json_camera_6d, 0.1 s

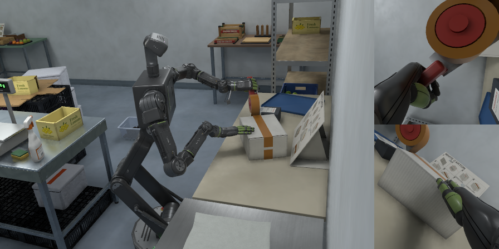R 284 94 2028, 54 71 46, 81 -59 -5, 30, tips 55 104 74, 27 143 96, 5 154 101, -17 145 97, -40 123 85. L 447 -217 2273, 91 13 40, -42 19 89, 0, tips 8 -49 117, 20 -36 102, 4 -36 71, -9 -32 67, -20 -34 78. Base. Camera 1845, -9 -90 -42
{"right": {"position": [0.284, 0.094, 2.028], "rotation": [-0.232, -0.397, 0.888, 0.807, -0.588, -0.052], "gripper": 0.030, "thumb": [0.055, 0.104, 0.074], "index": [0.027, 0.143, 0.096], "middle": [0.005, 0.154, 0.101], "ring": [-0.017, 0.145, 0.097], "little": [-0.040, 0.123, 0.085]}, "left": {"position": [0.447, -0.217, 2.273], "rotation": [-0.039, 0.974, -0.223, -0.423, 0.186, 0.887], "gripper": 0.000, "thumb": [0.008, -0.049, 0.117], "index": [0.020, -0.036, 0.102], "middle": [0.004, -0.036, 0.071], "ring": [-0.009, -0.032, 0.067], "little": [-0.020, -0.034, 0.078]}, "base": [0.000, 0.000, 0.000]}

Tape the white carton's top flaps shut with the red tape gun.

{"right": {"position": [0.282, 0.107, 2.035], "rotation": [-0.246, -0.397, 0.885, 0.835, -0.550, -0.015], "gripper": 0.014, "thumb": [0.055, 0.104, 0.074], "index": [0.028, 0.135, 0.105], "middle": [0.006, 0.146, 0.109], "ring": [-0.016, 0.139, 0.103], "little": [-0.038, 0.120, 0.088]}, "left": {"position": [0.447, -0.209, 2.279], "rotation": [-0.046, 0.962, -0.268, -0.426, 0.224, 0.877], "gripper": 0.000, "thumb": [0.009, -0.060, 0.112], "index": [0.020, -0.034, 0.101], "middle": [0.005, -0.036, 0.069], "ring": [-0.010, -0.032, 0.062], "little": [-0.018, -0.035, 0.077]}, "base": [0.000, 0.000, 0.000]}
